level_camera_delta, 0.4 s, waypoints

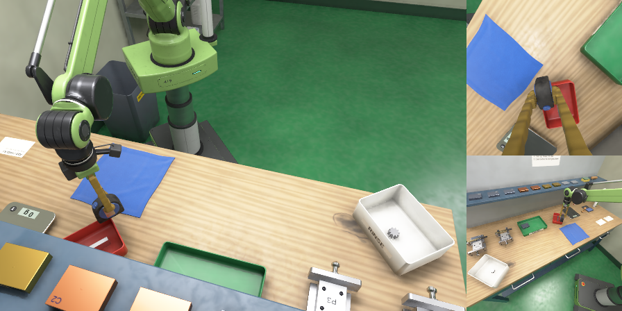R -346 697 466, 0 100 1, 57 1 -82, 31. Camera 837, -2 75 66, 100 2 0

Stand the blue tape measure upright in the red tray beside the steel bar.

R428511448499500500487
